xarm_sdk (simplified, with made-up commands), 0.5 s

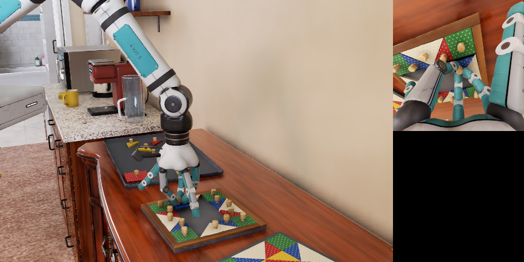R 618 34 39, 0 -1 -100, 57 82 -1, 11, tips 0 -11 147, 108 -35 134, 9 13 147, -8 11 147, -104 -34 137. Camera 875 -911 499, -21 94 -28, 98 21 -1
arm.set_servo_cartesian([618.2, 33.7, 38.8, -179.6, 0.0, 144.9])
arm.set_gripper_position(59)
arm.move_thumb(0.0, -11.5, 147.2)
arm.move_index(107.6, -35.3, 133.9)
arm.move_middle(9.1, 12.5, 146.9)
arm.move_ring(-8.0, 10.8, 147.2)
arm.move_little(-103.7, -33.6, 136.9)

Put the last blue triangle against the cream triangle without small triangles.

arm.set_servo_cartesian([612.8, 37.6, 31.9, -179.6, 0.0, 144.9])
arm.set_gripper_position(0)
arm.move_thumb(0.0, -7.7, 145.3)
arm.move_index(107.6, -35.4, 134.1)
arm.move_middle(7.2, 9.7, 145.3)
arm.move_ring(-6.0, 8.1, 145.5)
arm.move_little(-103.7, -33.4, 137.0)
